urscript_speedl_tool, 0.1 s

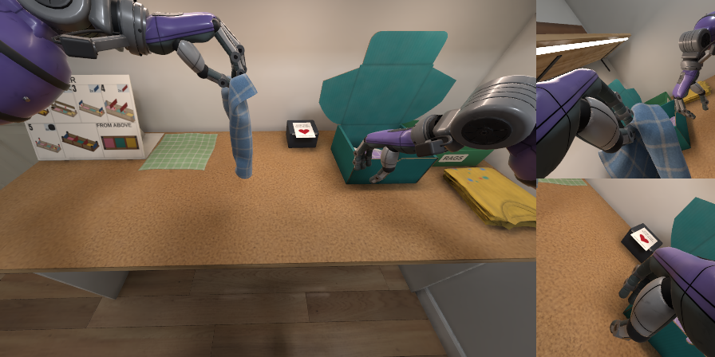R 240 300 314, 0 100 1, -34 -1 94, 32, tips 15 23 124, 21 71 125, 4 70 125, -13 71 122. L -61 111 356, 55 82 18, -78 58 -24, 0, tips 16 -42 123, 21 -56 125, 4 -57 125, -12 -51 122. Base. Head 0 46. Camera 463, 0 72 70, 100 0 0

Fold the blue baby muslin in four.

speedl(in_tool([0.000, 0.000, 0.000, 0.00, 0.00, 0.00]), a=5) # right
rq_move(171) # right
set_thumb([0.000, 0.000, 0.000]) # right
set_index([0.000, 0.000, 0.000]) # right
set_middle([0.000, 0.000, 0.000]) # right
set_ring([0.000, 0.000, 0.000]) # right
speedl(in_tool([0.000, 0.000, 0.000, 0.00, 0.00, 0.00]), a=5) # left
rq_move(255) # left
set_thumb([0.000, 0.000, 0.000]) # left
set_index([0.000, 0.000, 0.000]) # left
set_middle([0.000, 0.000, 0.000]) # left
set_ring([0.000, 0.000, 0.000]) # left
set_base([-0.036, 0.045, 0.06])
set_head([0.00, 0.00])
